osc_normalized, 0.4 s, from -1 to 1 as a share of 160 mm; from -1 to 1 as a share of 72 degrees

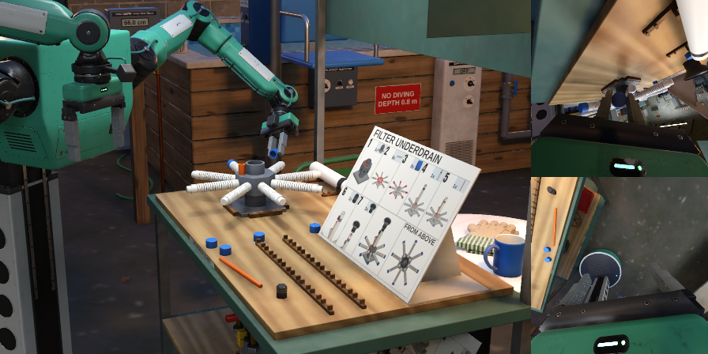R 460 -348 355, 0 0 -100, 0 -100 0, 110. L 332 585 115, 25 -74 -63, 91 -4 41, 26. Base. Camera 1386 -1408 698, -46 84 -28, 88 48 -1

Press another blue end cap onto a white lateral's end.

[0.000, 0.000, 0.000, 0.000, 0.000, 0.000, -1.00, 0.161, 0.037, -0.118, -0.043, 0.008, 0.065, 1.00, 0.000, 0.000, 0.000]
